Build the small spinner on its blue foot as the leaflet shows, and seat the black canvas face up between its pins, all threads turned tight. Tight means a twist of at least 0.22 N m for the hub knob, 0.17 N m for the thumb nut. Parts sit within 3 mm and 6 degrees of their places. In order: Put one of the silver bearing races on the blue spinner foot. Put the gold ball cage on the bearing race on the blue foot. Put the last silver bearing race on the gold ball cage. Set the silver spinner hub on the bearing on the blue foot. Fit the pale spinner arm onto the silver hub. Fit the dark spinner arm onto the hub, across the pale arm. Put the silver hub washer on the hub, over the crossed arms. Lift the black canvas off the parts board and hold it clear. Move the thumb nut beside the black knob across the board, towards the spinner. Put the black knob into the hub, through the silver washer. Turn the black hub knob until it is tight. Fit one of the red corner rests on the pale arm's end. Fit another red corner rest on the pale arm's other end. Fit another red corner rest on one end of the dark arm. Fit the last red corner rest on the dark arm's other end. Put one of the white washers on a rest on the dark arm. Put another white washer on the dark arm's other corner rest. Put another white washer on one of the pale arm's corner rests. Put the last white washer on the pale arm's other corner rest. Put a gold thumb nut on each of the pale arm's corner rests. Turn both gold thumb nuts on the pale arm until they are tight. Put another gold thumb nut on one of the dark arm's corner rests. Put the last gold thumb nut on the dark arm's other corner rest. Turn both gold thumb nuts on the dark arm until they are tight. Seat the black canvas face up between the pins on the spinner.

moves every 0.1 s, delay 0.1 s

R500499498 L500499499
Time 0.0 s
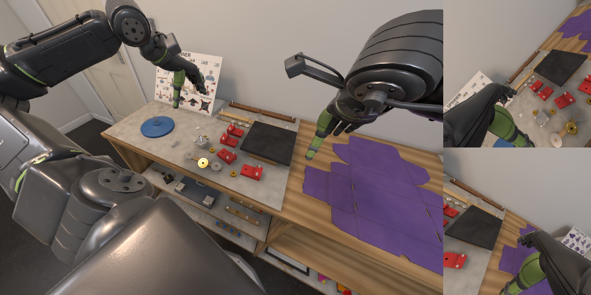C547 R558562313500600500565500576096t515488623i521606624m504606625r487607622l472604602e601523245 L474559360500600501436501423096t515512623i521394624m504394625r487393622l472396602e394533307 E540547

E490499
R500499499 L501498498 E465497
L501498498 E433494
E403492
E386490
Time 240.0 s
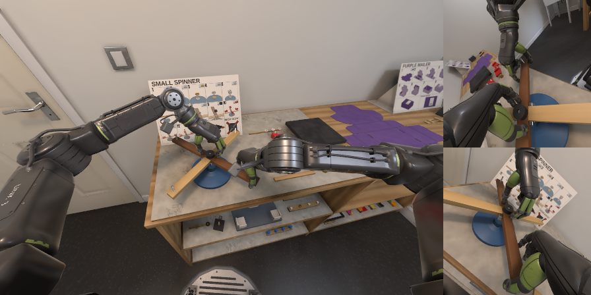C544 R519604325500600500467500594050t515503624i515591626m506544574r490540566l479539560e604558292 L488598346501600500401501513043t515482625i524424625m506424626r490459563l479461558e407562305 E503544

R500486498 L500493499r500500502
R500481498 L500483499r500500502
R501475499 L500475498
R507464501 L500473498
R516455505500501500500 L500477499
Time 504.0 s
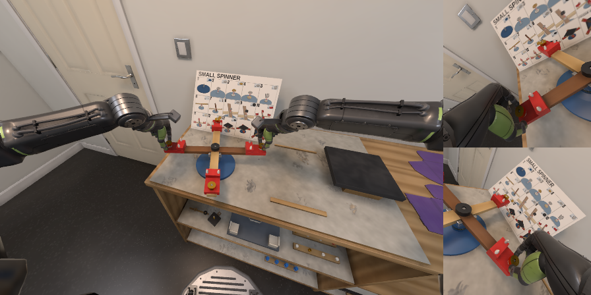C543 R538595353500600501488499599009t515530624i515564625m506545563r490543556l478542551e606533287 L447593355500600500509500400020t516477624i515429626m507457574r490460566l479461560e385547287 E503544

R501498499500541500500 L501499499500458501500
R502498499500526499500 L501498499500472501500
R502499498500517499500 L501498498500480501500
R501499498500514500500 L501498498500482501500
R502499499500513500500 L501499498500483500500e514493509
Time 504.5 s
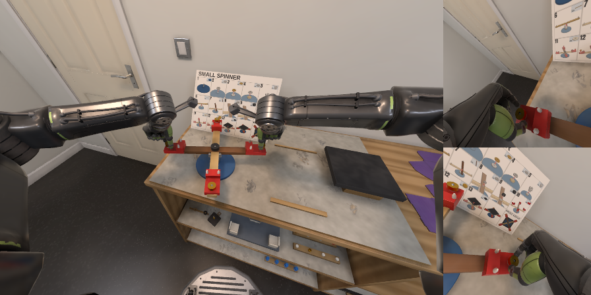C544 R538594352502600501550498587009t516530624i515563625m506545563r490543556l478542551e592530296 L447593354500600501569501427020t516477624i515429626m507457574r490460566l479461560e397544298 E503544

R502500499500513500500 L501499499500483500500e515487508
R501500499500510500500 L501498499499476500500e522481510
L501499499499467500500e530476512
R502499498 L501498499500472500500e525481509
hold
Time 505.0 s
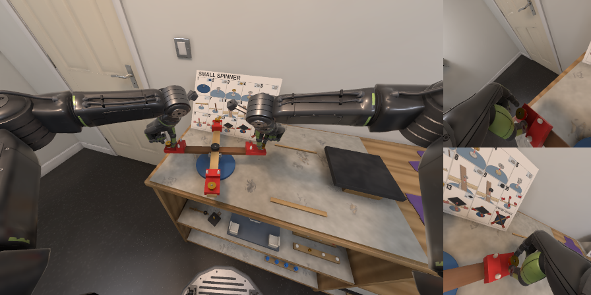C544 R538594352502600501565498576009t515530624i515563625m506545563r490543556l478542551e588530298 L447593354500600500593500464020t516477624i515429626m507457574r490460566l479461560e408536304 E503544

L500499499500498500500
R501499499 L500499499
hold
hold
hold
L502499500
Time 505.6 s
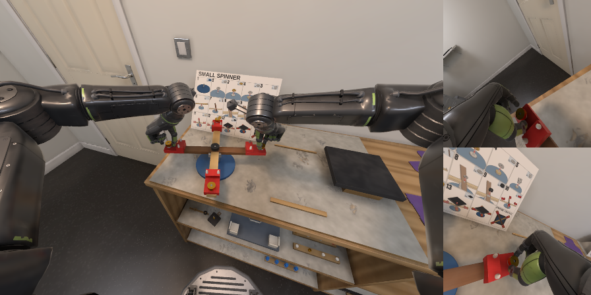C544 R538594352502600501565498576009t516529624i515563625m506545563r490543556l478542551e588530298 L447593354500600501597500474020t516477624i515429626m507457574r490460566l479461560e410534304 E503544

hold
L502499499
hold
hold
R501499499500500501500t500511497i502490497 L502498499t500496501i500506500e503496500
